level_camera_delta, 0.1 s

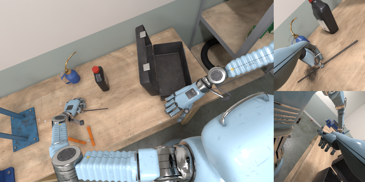R 124 773 236, 3 100 6, -89 5 -45, 0, tips 66 133 68, 24 124 113, 5 129 120, -14 121 115, -33 105 98. L -443 928 305, 1 99 -12, 8 -12 -99, 16, tips 16 -74 127, 25 -105 127, 6 -106 127, -11 -106 122, -27 -109 106. Camera 1832, -10 91 40, 99 11 0

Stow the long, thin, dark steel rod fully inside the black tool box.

R500500500500500500501t500501499i500500500m500500500r500500500l500500500 L500507500500500500501t500501499i500501500m500500500r500500500l500500500
